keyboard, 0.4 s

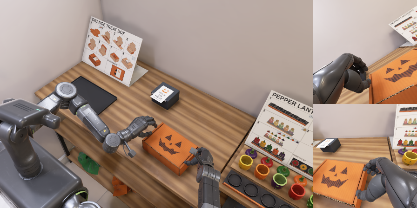R 151 1055 650, -50 74 44, 70 5 71, 59, tips 15 10 124, 21 84 125, 4 84 126, -13 84 122, -27 87 109. L -28 1045 796, 55 73 41, -51 68 -53, 24, tips 15 -29 124, 21 -68 125, 4 -69 125, -12 -69 121, -28 -72 109. Base. Camera 1958, 0 74 68, 100 1 0

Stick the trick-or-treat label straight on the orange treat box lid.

R> s1 L> a27 f1 w89 i6 e1 l4 z5
